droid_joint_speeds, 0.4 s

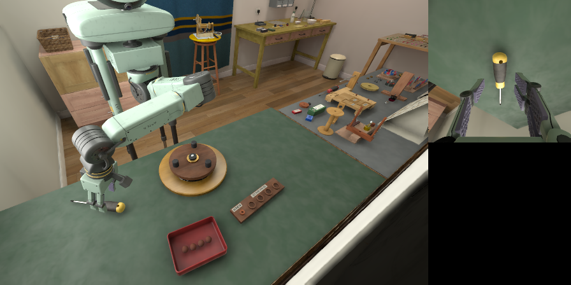R joints -21 110 90 100 58 79 -123, 613 -302 74, -18 -18 -97, 72 -70 0, 60. Torso joints 598. Base. Camera 1083 -218 619, -61 43 -67, 56 83 2

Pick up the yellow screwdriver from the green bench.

[0.01, -0.06, 0.10, 0.05, 0.09, -0.11, -0.03, 0.50, 0.000, 0.000, 0.000, 0.000]
